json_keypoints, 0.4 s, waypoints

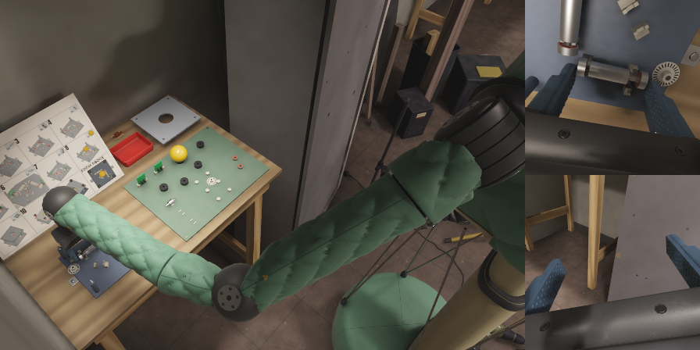R 243 -120 693, 80 58 -14, 59 -73 34, 110. L 741 808 898, 0 0 -100, -10 100 0, 76. Base. Camera -17 894 1983, 44 -45 -78, -70 -72 3
{"right": {"points": [147.4, -189.5, 710.4, 204.8, -72.2, 670.7, 281.9, -166.9, 715.3]}, "left": {"points": [740.4, 808.2, 1018.0, 736.2, 856.0, 898.0, 745.3, 760.8, 897.9]}, "base": [0.0, 0.0, 0.000]}

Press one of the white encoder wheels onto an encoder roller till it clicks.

{"right": {"points": [146.9, -189.7, 710.4, 204.2, -72.4, 670.8, 281.4, -167.1, 715.3]}, "left": {"points": [735.4, 802.8, 1021.4, 731.3, 849.6, 901.0, 739.2, 754.3, 901.7]}, "base": [0.0, -0.1, 0.000]}
